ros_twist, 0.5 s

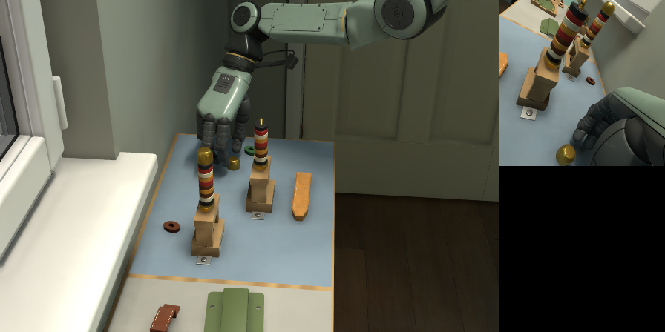R 621 35 34, 0 0 -100, 11 99 0, 36, tips 20 29 149, 31 84 150, 8 83 150, -13 48 80. Camera 33 1152 813, 37 -76 -54, -90 -43 0

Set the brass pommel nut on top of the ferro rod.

twist: {linear: {x: -0.019, y: 0.002, z: -0.026}, angular: {x: 0.00, y: 0.00, z: 0.00}}
gripper: {position: 0.021}
thumb: {thumb_x: 0.000, thumb_y: 0.015, thumb_z: 0.000}
index: {index_x: 0.000, index_y: -0.015, index_z: 0.000}
middle: {middle_x: 0.000, middle_y: -0.020, middle_z: -0.001}
ring: {ring_x: 0.000, ring_y: 0.000, ring_z: 0.000}
